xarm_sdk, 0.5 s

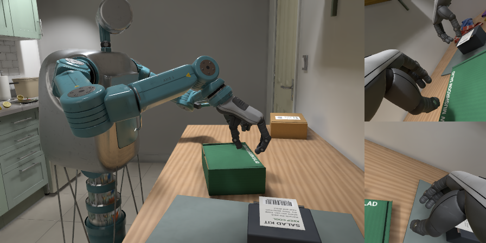R 589 -295 1010, 6 21 -97, 95 -32 -1, 36, tips 15 22 124, 21 72 126, 4 72 125. L 570 -76 997, 33 -41 -85, -54 65 -53, 30, tips 15 -24 124, 21 -68 125, 4 -69 125. Base. Camera 561 -1006 1230, -20 96 -21, 98 19 -4
right.set_servo_cartesian([588.7, -295.1, 1010.2, -179.3, -12.8, 71.1])
right.set_gripper_position(318)
right.move_thumb(15.1, 21.5, 124.4)
right.move_index(21.1, 72.4, 125.5)
right.move_middle(4.0, 72.5, 125.3)
left.set_servo_cartesian([570.0, -75.5, 997.2, -148.3, -0.3, -140.5])
left.set_gripper_position(267)
left.move_thumb(15.2, -23.6, 124.3)
left.move_index(21.0, -68.5, 125.4)
left.move_middle(4.1, -69.1, 125.2)
base.move(0.0, 0.0, 0.0)

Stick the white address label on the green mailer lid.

right.set_servo_cartesian([597.6, -324.1, 996.4, -180.5, -8.3, 50.9])
right.move_thumb(15.2, 21.6, 124.5)
right.move_index(21.1, 72.7, 125.5)
right.move_middle(3.9, 72.5, 124.8)
left.set_servo_cartesian([570.3, -75.8, 997.2, -148.1, 0.0, -140.2])
left.set_gripper_position(174)
left.move_thumb(15.5, -27.8, 123.9)
left.move_index(21.0, -66.0, 125.0)
left.move_middle(4.2, -66.9, 125.0)
base.move(0.0, -0.3, 0.0)
